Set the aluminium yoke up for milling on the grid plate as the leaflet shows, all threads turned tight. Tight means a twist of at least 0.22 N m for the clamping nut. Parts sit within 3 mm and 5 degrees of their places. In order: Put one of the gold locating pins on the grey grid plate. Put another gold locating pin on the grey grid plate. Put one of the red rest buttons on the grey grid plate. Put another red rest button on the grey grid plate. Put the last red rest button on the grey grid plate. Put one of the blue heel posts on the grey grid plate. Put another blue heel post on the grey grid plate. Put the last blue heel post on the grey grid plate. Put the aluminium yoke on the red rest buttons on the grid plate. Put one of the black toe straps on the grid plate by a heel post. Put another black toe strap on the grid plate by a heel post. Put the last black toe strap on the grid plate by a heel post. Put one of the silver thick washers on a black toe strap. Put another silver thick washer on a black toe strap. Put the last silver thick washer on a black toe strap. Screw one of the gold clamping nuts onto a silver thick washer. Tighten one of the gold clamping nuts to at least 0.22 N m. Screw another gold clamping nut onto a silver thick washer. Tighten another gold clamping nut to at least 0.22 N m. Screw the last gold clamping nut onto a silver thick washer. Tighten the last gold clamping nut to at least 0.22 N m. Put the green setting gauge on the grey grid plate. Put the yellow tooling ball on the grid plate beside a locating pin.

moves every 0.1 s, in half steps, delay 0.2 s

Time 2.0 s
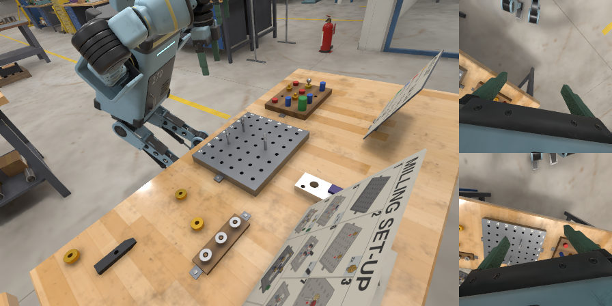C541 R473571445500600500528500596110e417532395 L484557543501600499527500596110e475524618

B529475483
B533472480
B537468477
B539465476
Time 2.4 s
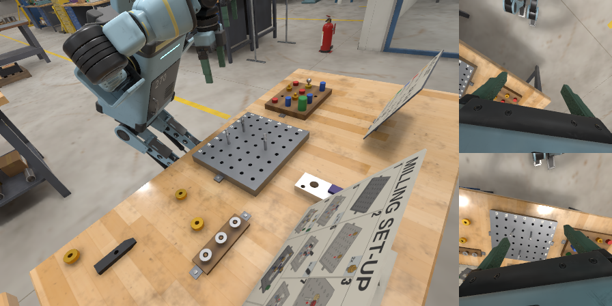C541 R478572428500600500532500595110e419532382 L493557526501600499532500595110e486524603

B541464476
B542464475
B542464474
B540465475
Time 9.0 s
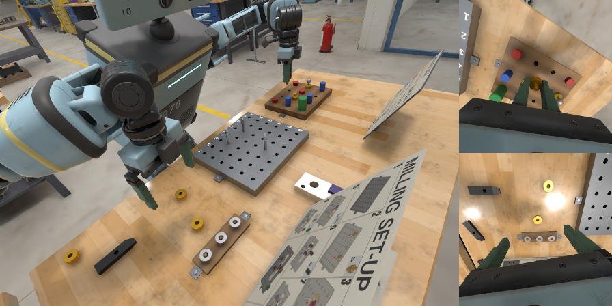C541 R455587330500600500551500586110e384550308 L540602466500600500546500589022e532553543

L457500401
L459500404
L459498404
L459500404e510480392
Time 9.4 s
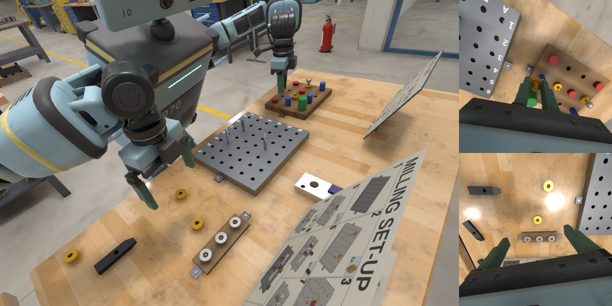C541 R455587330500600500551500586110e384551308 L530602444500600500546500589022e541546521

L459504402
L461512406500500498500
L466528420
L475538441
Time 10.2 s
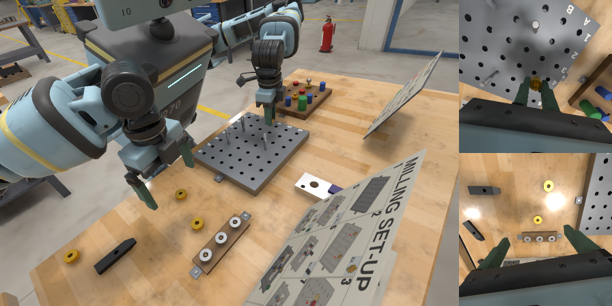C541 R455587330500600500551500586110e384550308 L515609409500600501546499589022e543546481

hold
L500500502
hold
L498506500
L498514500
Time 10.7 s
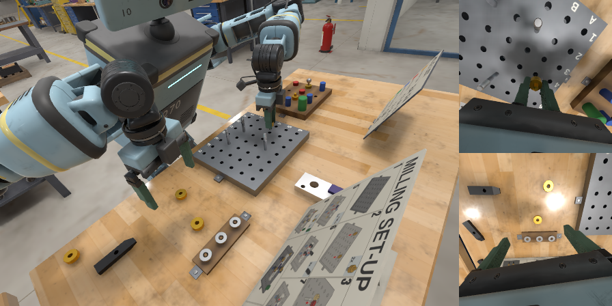C541 R455587330500600500551500586110e384550308 L515611409500600500546500589022e543546481

L498516502
L498516502
L498516500
L498518500
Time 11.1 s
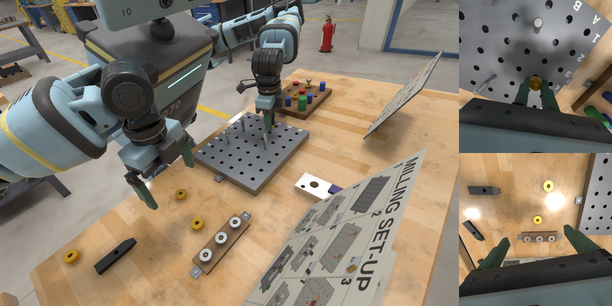C541 R455587330500600500551500586110e384550308 L514614409500600500546500589022e543547481

L500520500
L500520500
L500512500
hold
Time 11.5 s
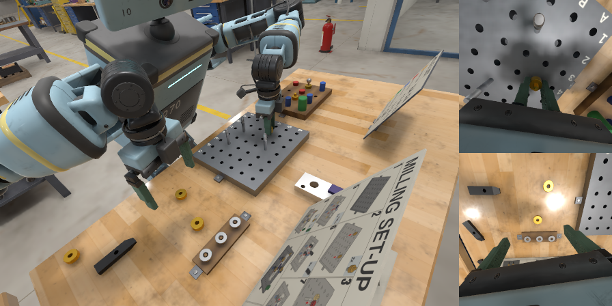C541 R455587330500600500551500586110e384550308 L514618409500600500546500589022e543549480

hold
L500504502500500500513
hold
hold
hold
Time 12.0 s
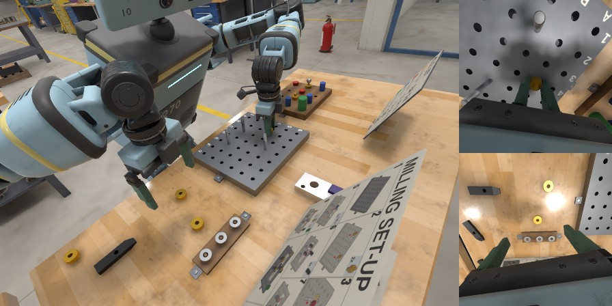C541 R455587330500600500551500586110e384550308 L514619409500600500546500589028e543550480

L500500498
L500488498
L500472500
L502452506
L507436512500500500505e495462520
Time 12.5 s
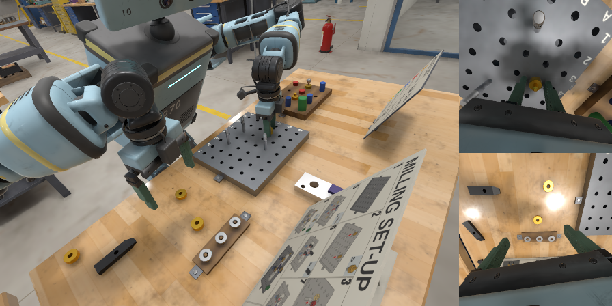C541 R455587330500600500551500586110e384550308 L514618409500600500546500589035e543550480

L522436533500498500500
L535444554500494500500
L546466571500490500500
L552484581500488500500
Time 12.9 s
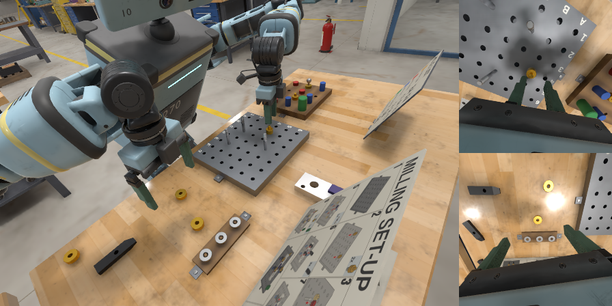C541 R454587330500600500551500586110e384550308 L517606413500600500545500589035e543543486

L555494585502486502500e497504598
L555498585502484502500
L555500585500484500500
L553502585500484498500
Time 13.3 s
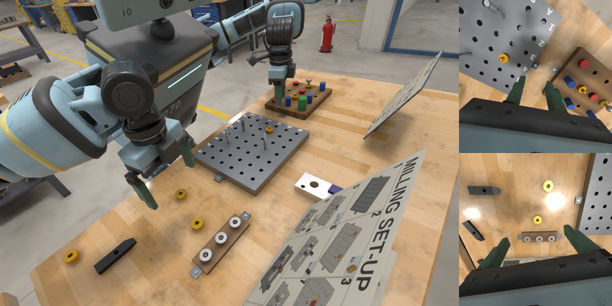C541 R455587330500600500551500586110e384550308 L528601430500600500537501593040e543543506

L553508585502486500500
L554516581502488500500e476522577
L544528567500490500500e477518561
L531538548500494500500
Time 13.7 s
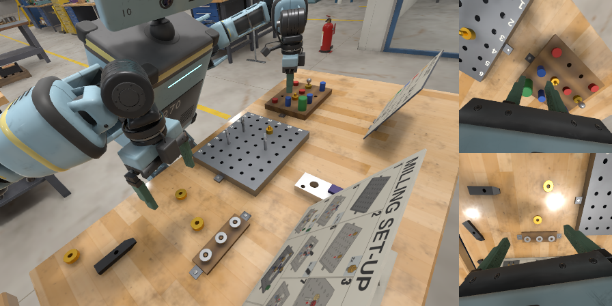C541 R455587330500600500551500586110e384550308 L540601449500600500526501597040e539548527

L517538527
L505528510
L502514502
hold
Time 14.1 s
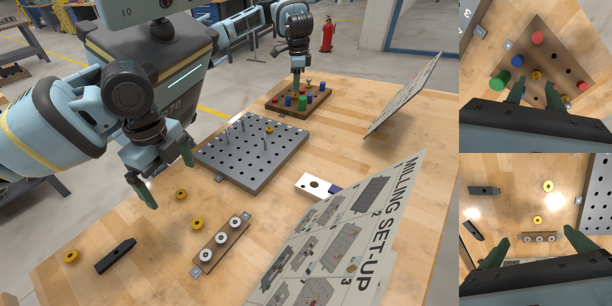C541 R455587331500600500551500586110e384550308 L548608460500600499521501598040e535552537

hold
hold
L498510500
L498522500
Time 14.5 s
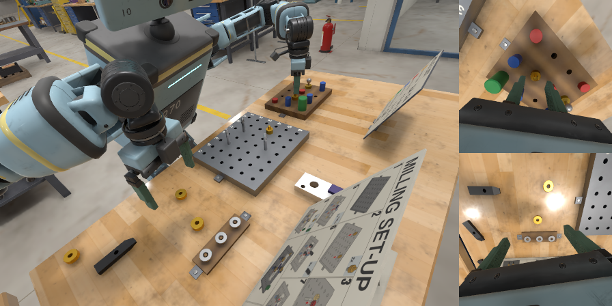C541 R455587330500600500551500586110e384550308 L548610460500600500521500598040e535553537

L498532500
L500536500
L500530500
L500522500
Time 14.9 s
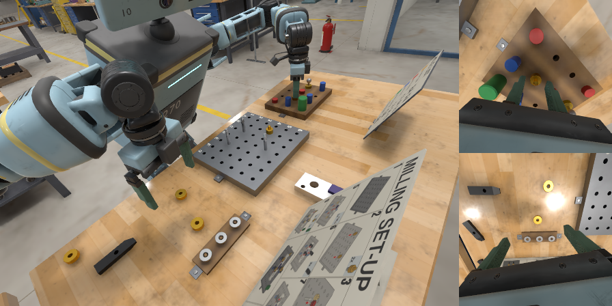C541 R455587330500600500551500586110e384550308 L547616460500600500521500598040e536555537

hold
L500504500
L500500500500500500471
hold
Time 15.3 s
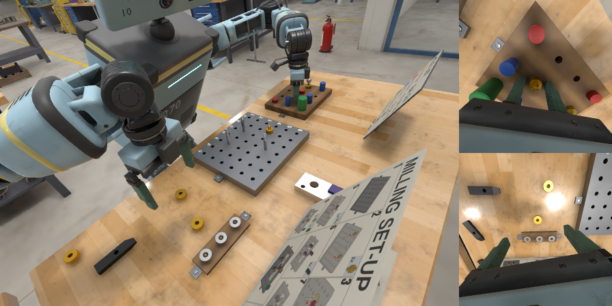C541 R455587330500600500551500586110e384550308 L548619460500600500521500598040e536557537

hold
hold
L500498500
L500486500
L498472500
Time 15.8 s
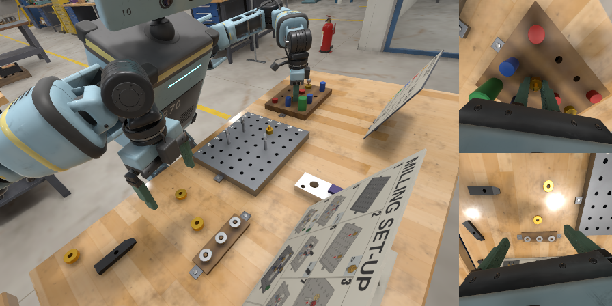C541 R455587330500600500551500586110e384550308 L548620460500600500521500598022e536557537

L496450496
L495432490e501472490
L481426473e505460476
L466432454500502500500
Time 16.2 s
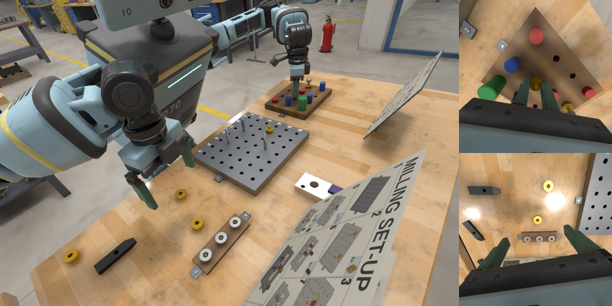C541 R455587330500600500551500586110e384550308 L547613460500600500521500598022e536555537

L453450437500504500500
L446472425500506500500
L442490419500508500500
L441498417500508500500e517472411
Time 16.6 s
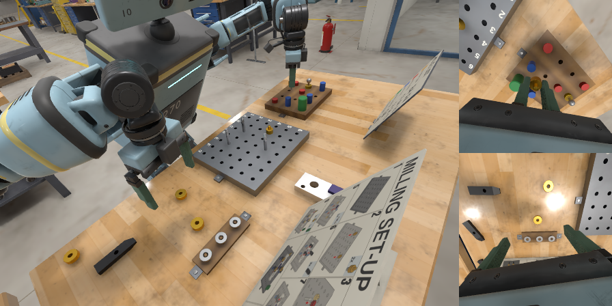C541 R455587330500600500551500586110e384550308 L540599451500600500523500597022e538547529

L439500416500508500500
L439498416500508500500
L440500419500510500500
L442500419498510500500e495486408
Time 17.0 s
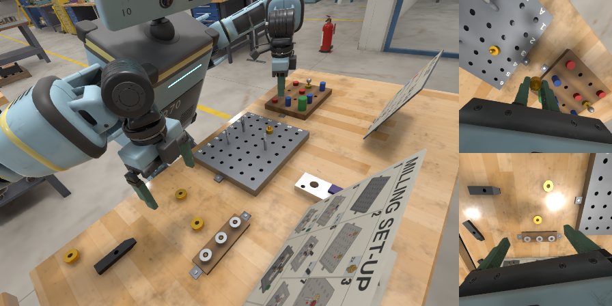C541 R455587330500600500551500586110e384550308 L527598432500600500528500596022e542541509

L440500419498510500500e487484405
L440498419500508500500e481488403
L440498419500508502500e477492407
L440500419498510500500
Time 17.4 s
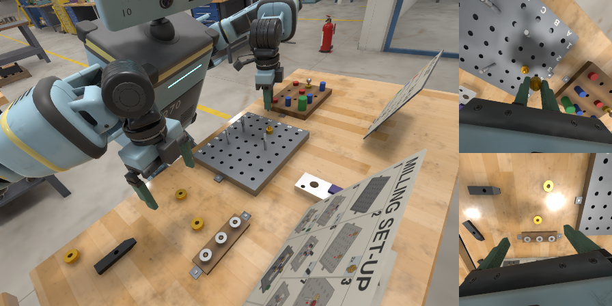C541 R455587330500600500551500586110e384550308 L513598414500600500536500593022e541538487

L440502419498510500500
L440504419498508500500
L444518423500506500500
L450534431500506500500e460518426
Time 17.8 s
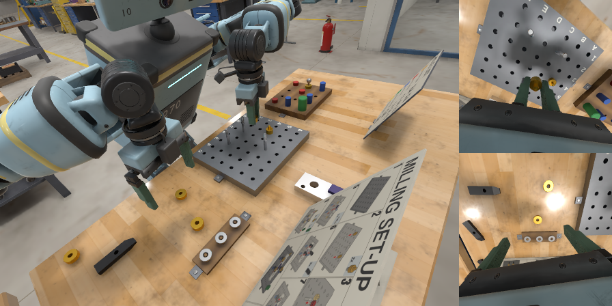C541 R455587330500600500551500586110e384550308 L500598396500600500542500591022e535537465

L465552450e471522446
L480560469
L491548485
L496530496
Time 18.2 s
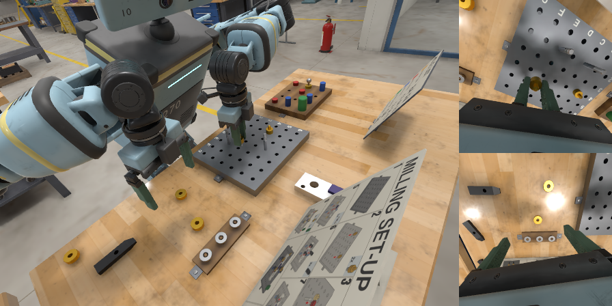C541 R455587330500600500551500586110e384550308 L488605381500600501546499589022e527541448

L500514500
hold
hold
L500504502
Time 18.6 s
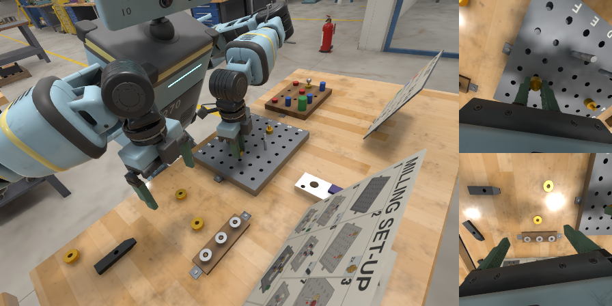C541 R455587330500600500551500586110e384550308 L487613379500600500546500589022e526545446

L500510502
L500512502
L500510502
L500514500
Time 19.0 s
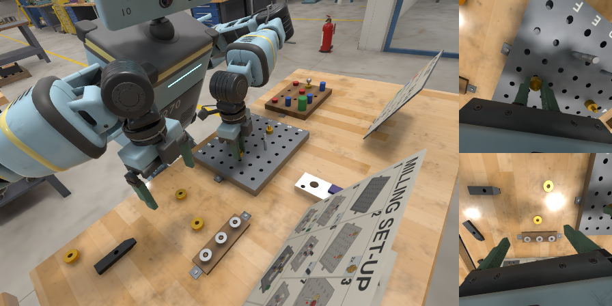C541 R455587330500600500551500586110e384550308 L487614379500600500546500589022e526546446

L500518500
L500518500
L500516500
hold
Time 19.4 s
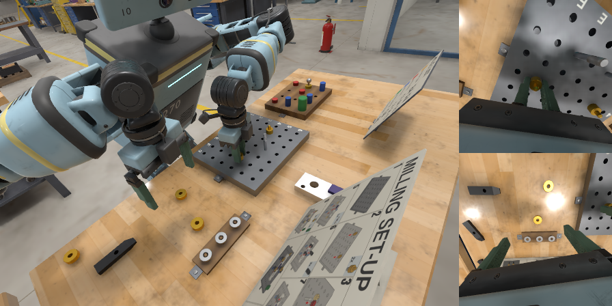C541 R455587330500600500551500586110e384550308 L487618379500600500546500589022e526548446

hold
hold
L500504500500500500513
hold
hold
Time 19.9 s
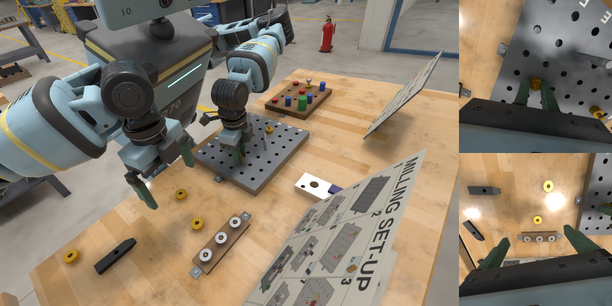C541 R455587330500600500551500586110e384550308 L487619379500600500546500589022e526549445

hold
L500494500
L500480500
L502458504
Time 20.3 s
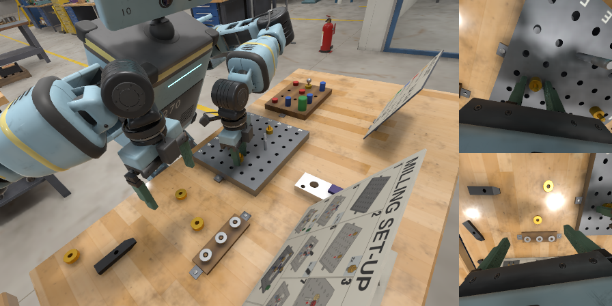C541 R455587330500600500551500586110e384550308 L487619380500600500546500589035e526549445

L505438512
L514434533500500500504
L529444558e529462560
L540462578e538468578
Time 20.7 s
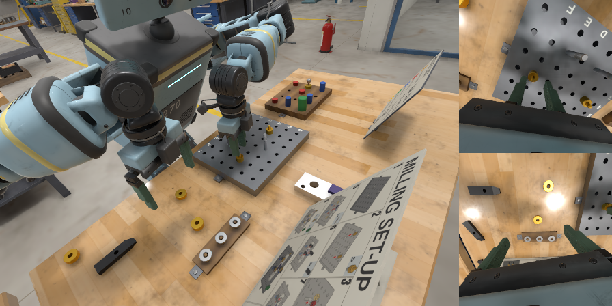C541 R455587330500600500551500586110e384550308 L488609382500600500546500589035e527545447

L545482591
L547494597
L547500599
L547500597e530504604
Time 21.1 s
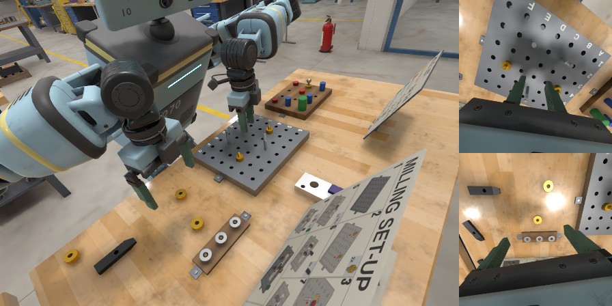C541 R455587330500600500551500586110e384550308 L497602399500600499546501589039e535538464

L547502597e522502607
L547500597e516506613
L547500597e508514613
L547502597e500518614
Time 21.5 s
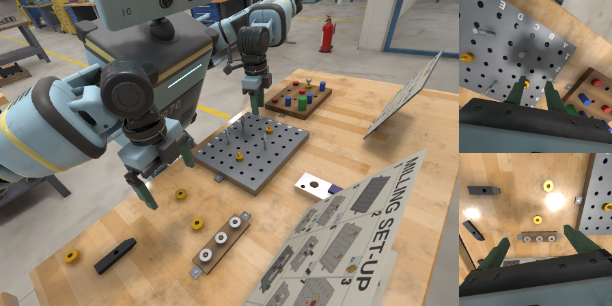C541 R455587330500600500551500586110e384550308 L508602421500600499546501589039e542539488

L547500597e491522618
L547504597e482524615
L547514595e474530613
L542530582e473538597
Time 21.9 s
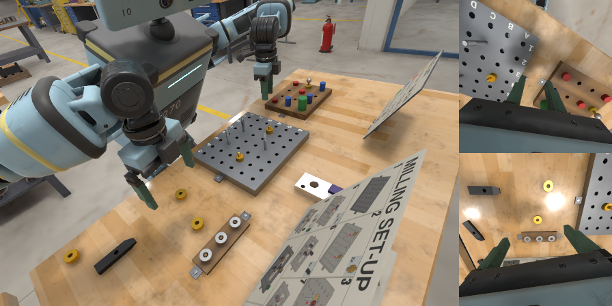C541 R455587330500600500551500586110e384550308 L518602443500600499546501589039e542543514

L529546562e476536567
Re496492502 L518550539
L509538517
L502522504
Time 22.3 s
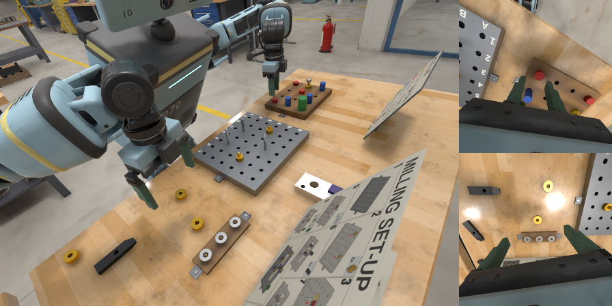C541 R455587331500600500551500586110e384551308 L526610459500600500545500589039e536551535

L500510500
hold
hold
L500506498
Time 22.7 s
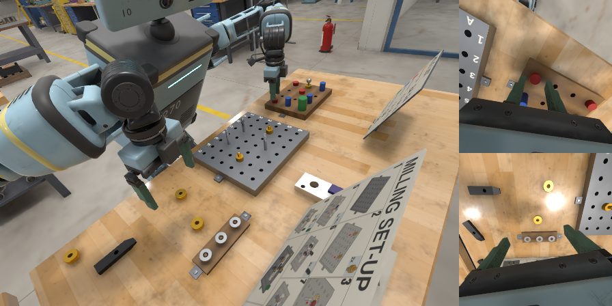C541 R455587330500600500551500586110e383549308 L527614460500600500546500589039e535553537

L500512498
L500518500
L500522500
L500520500
L500514500
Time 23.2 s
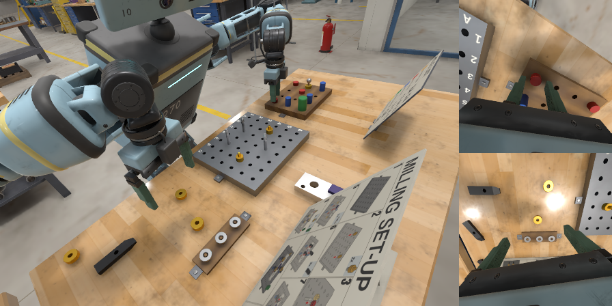C541 R455587330500600500551500586110e383549308 L527616460501600500546500589039e536554537

hold
L500502500
L500500500500500500472
hold
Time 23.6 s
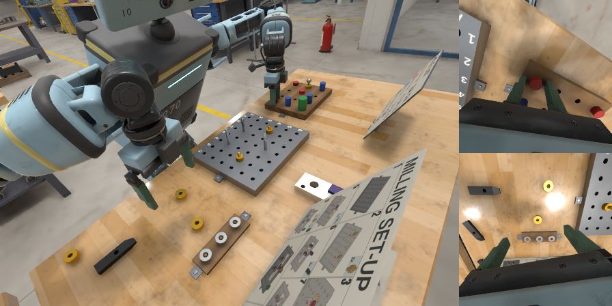C541 R455587330500600500551500586110e383549308 L527619460500600500545500589039e536556537

hold
hold
L500498500
L500488500
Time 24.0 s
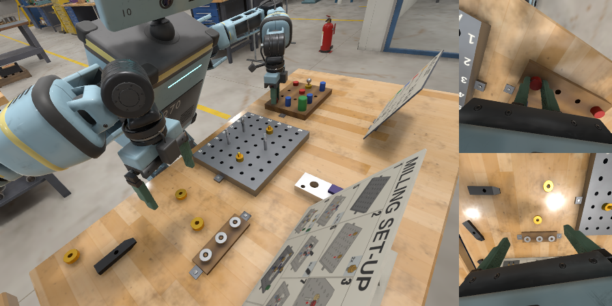C541 R455587330500600500551500586110e383549308 L527619460500600500545500589022e536556537

L500472498
L496452496
L493436488
L482436465
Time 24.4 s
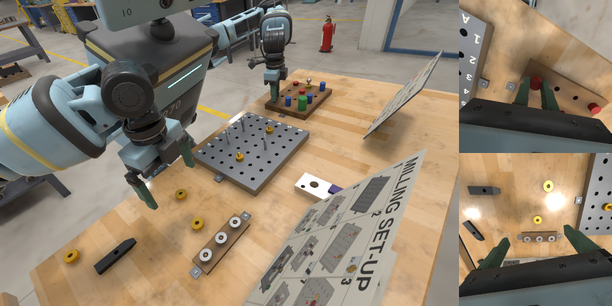C541 R455587330500600500551500586110e383549308 L527615460500600500545500589022e536555537

L471446442
L464464426e525458413
L457482415e524462399
L455494411e518470391
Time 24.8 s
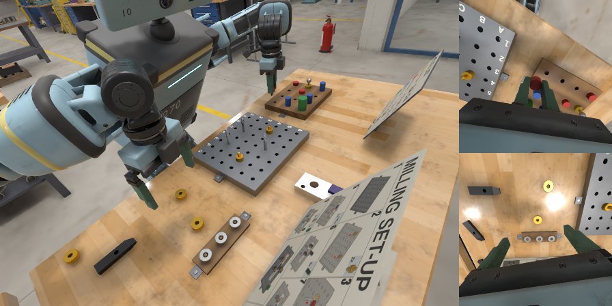C541 R455587330500600500551500586110e383549308 L522602451501600500545500589022e538548529

L455498409e512478392
L455498409e504482392
L453502409e496484392
L455512413e492496395
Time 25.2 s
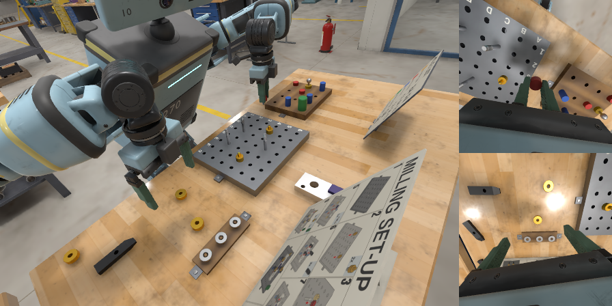C541 R455587330500600500551500586110e383549308 L512601431500600501545499589022e542541505

L458524418e489504405
L469538438
L478548459
L489542479
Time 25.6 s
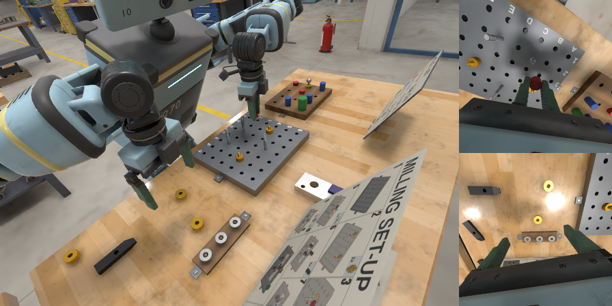C541 R455587330500600500551500586110e383549308 L502605412500600500546500589022e541539481

L496528494
L500514500
hold
hold
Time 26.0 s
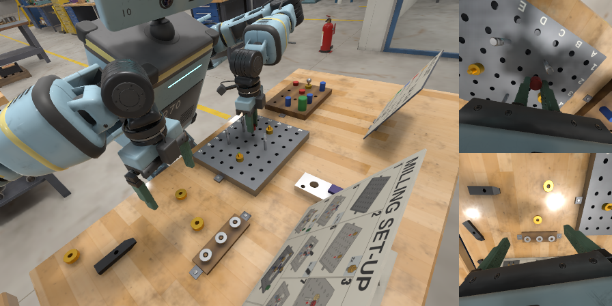C541 R455587330500600500551500586110e383549308 L500613408500600500545500589022e540544474

hold
L500506500
L502512500
L502516502
L500518502
L500520500
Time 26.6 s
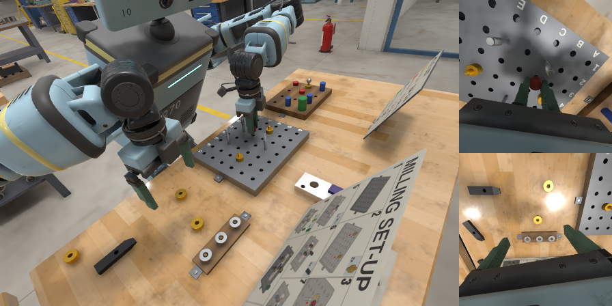C541 R455587330500600500551500586110e383549308 L500614408500600500546500589022e540545473

L500520500
L500512500
L500504500
hold
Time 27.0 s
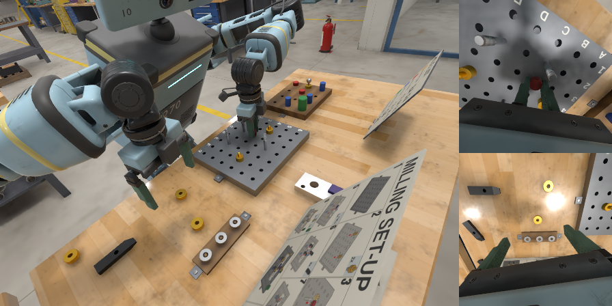C541 R455587330500600500551500586110e383549308 L500618408500600500545500589022e541547473

hold
L500504500500500500513
hold
hold
hold
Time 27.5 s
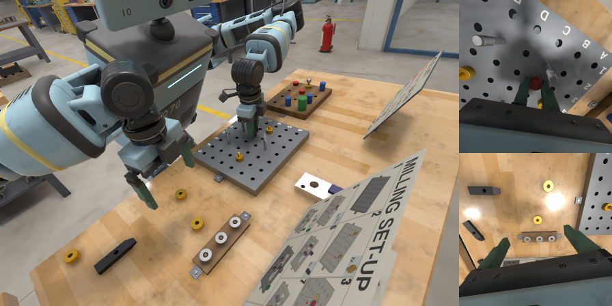C541 R455587330500600500551500586110e383549308 L500619408500600500546500589031e541547473

L500492500
L500478500
L504454506e495470512
L509428515e496458528
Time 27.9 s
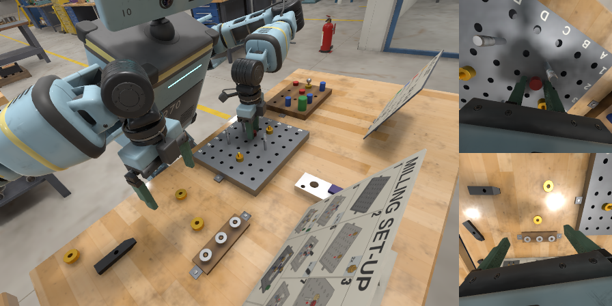C541 R455587330500600500551500586110e383549308 L500618408500600500546500589035e541547473

L520422531500500500505e501460550
L535434556e508472577
L548456575e511488595
L555478583e510502607
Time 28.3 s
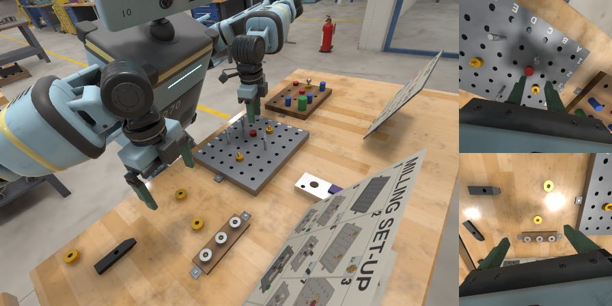C541 R454587330500600500551500586110e383549308 L503603414500600500546500589040e541540480

L557494587e506514610
L557500589e498518610
L557500589e490522610
L559500589e482524607
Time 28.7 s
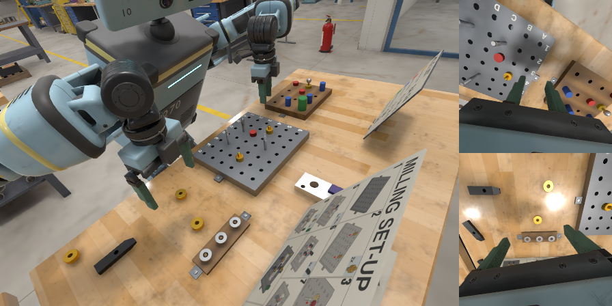C541 R455587330500600500551500586110e383549308 L516599432500600500545500589040e542540503

L559500589e476530607
L559502589e469528598
L557502589500500502500
L557500587
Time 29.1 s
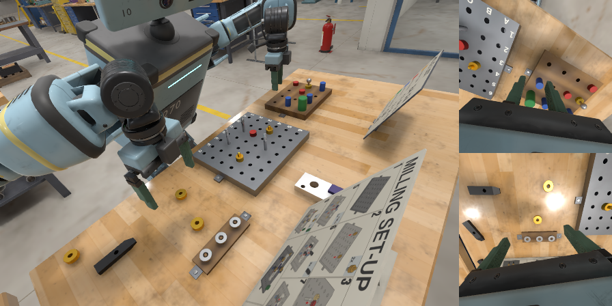C541 R455587330500600500551500586110e383549308 L529599452500600499545500589040e539546527

L559500587
L559502589
L557510587
L555526583
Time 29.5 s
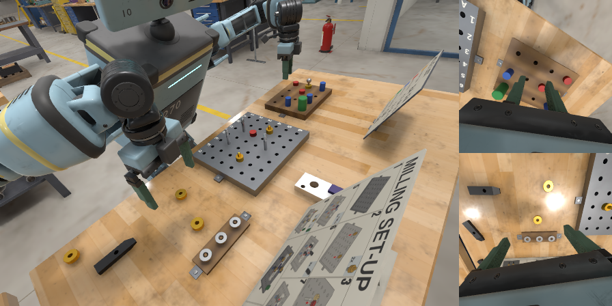C541 R455587330500600500551500586110e383549308 L542599472500600499545501589040e530553546

L546542569
L531558548
L517558525
L506542508
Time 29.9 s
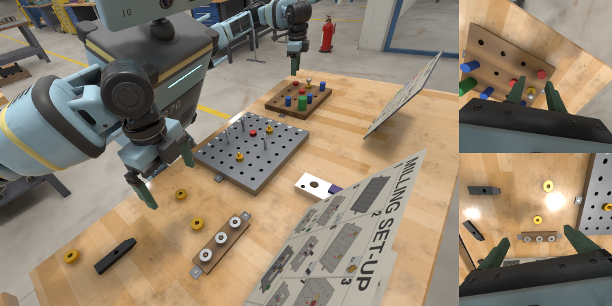C541 R455587331500600500551500586110e383549308 L554606488500600499545501589040e521560558

L502522502
L500510500
L500502500
hold
